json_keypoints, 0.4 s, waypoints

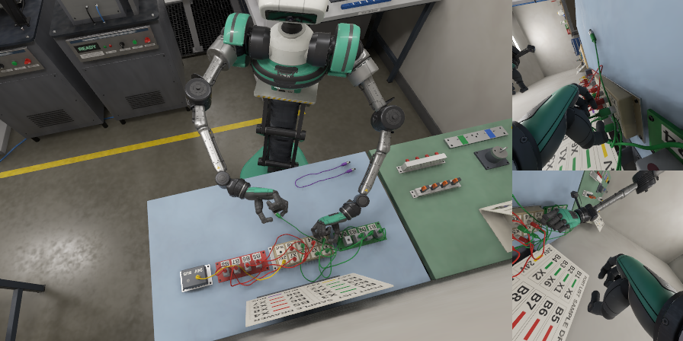R 664 69 1158, 77 61 -16, -62 79 0, 15, tips 17 26 107, 17 68 108, 6 43 74, -10 40 66, -21 39 59. L 641 257 916, 88 -4 -47, 5 100 1, 15, tips 17 -25 107, 18 -66 108, 7 -44 66, -10 -42 57, -22 -41 52. Base. Camera 946 79 2021, -46 -12 -88, -20 98 -3
{"right": {"points": [570.9, -4.3, 1177.3, 674.6, 55.4, 1157.6, 653.1, 82.6, 1157.6], "thumb": [16.7, 25.9, 106.7], "index": [17.1, 67.9, 108.0], "middle": [6.2, 43.1, 73.8], "ring": [-10.0, 40.4, 65.8], "little": [-21.3, 38.8, 59.5]}, "left": {"points": [535.5, 262.1, 972.4, 642.0, 274.6, 915.9, 640.2, 239.4, 915.6], "thumb": [17.2, -24.7, 107.3], "index": [17.5, -66.1, 107.8], "middle": [6.5, -43.7, 66.3], "ring": [-9.8, -41.9, 57.1], "little": [-22.0, -40.6, 51.9]}, "base": [0.0, 0.0, 0.000]}

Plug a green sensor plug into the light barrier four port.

{"right": {"points": [577.2, -8.3, 1183.7, 679.1, 54.2, 1163.4, 656.9, 80.8, 1163.4], "index": [16.8, 67.8, 108.0], "ring": [-10.0, 40.3, 65.5], "little": [-21.1, 38.8, 59.4]}, "left": {"points": [535.1, 203.6, 1015.3, 627.5, 256.0, 956.4, 640.0, 220.7, 956.4], "thumb": [16.8, -23.8, 106.2], "index": [16.7, -69.6, 107.7], "middle": [6.5, -43.4, 73.6], "ring": [-9.8, -40.7, 65.0], "little": [-21.3, -39.4, 59.3]}}
